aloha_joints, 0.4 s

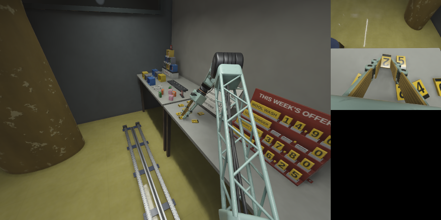R joints 34 61 65 32 73 -129, 888 -364 30, 8 56 -83, 99 -15 0, 38. Torso joints 38. Base. Head -23 32. Camera 62 175 689, 78 -33 -53, -39 -92 0
[0.586, 1.057, 1.133, 0.559, 1.282, -2.259, 0.21, 0.038, 0.000, 0.000, 0.000, -0.403, 0.557]

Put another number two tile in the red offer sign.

[0.588, 1.018, 1.162, 0.533, 1.276, -2.257, 0.21, 0.038, 0.000, 0.000, 0.000, -0.402, 0.557]
